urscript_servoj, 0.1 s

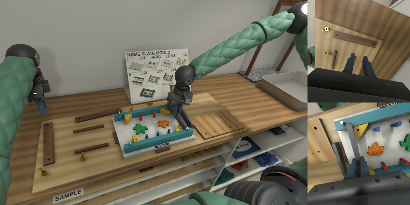R joints 128 5 -119 109 -57 58 84, 584 186 95, 0 1 -100, -3 100 1, 11. L joints 122 83 -107 91 94 -104 -76, 655 755 180, 0 0 -100, 99 12 0, 25. Torso joints 483. Camera 26 570 647, 73 -33 -60, -35 -93 9
servoj([2.2368, 0.0792, -2.0768, 1.9105, -0.9980, 1.0073, 1.4625]) # right
rq_move(229) # right
servoj([2.1211, 1.4507, -1.8733, 1.5840, 1.6341, -1.8086, -1.3232]) # left
rq_move(197) # left
set_torso([0.483])

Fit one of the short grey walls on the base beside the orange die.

servoj([2.2329, 0.0764, -2.0807, 1.9114, -1.0026, 1.0021, 1.4656]) # right
rq_move(255) # right
